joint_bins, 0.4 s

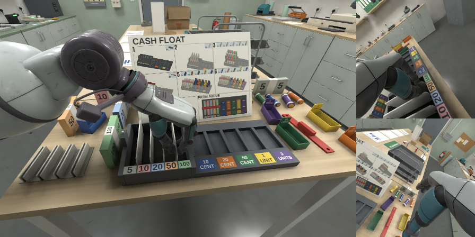R joints 47 110 22 107 105 -79 24, 594 -490 358, 0 0 -100, 100 0 0, 119, tips 21 -14 152, 30 130 154, 6 130 155. L joints 116 43 -68 129 96 -66 -5, 527 -37 69, 2 -6 -100, 0 100 -6, 0, tips 21 -48 153, 30 -66 154, 6 -67 154. Torso joints 268. Base. Head -7 39. Camera 267 -10 368, 78 -9 -62, -12 -99 0

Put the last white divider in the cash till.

134 125 121 126 128 128 124 255 128 128 128 128 128 128 128 128 128 128 128 128 128 128 128 128 0 129 128 128 128 128 128 128 128 128 128 128 128 128 128 128
